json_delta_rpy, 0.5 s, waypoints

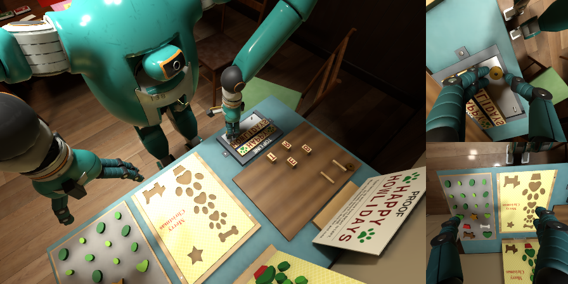R 372 -289 265, 0 0 -100, 0 100 0, 126, tips 0 -75 146, 12 74 147, -12 74 147. L 303 124 48, -1 0 -100, -89 46 0, 26, tips 0 22 146, 12 -21 147, -12 -21 147. Base. Camera 617 -188 664, -43 32 -85, 63 78 -3

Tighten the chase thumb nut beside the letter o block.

{"right": {"position": {"x": -0.1, "y": 0.1, "z": 0.2}}, "left": {"position": {"x": 0.0, "y": -2.6, "z": 0.7}, "rotation": {"roll": 0.3, "pitch": 0.2, "yaw": 64.1}, "thumb": {"thumb_x": 0.0, "thumb_y": 0.1, "thumb_z": 0.0}, "index": {"index_x": 0.0, "index_y": 0.3, "index_z": 0.0}, "middle": {"middle_x": 0.0, "middle_y": 0.9, "middle_z": 0.0}}}
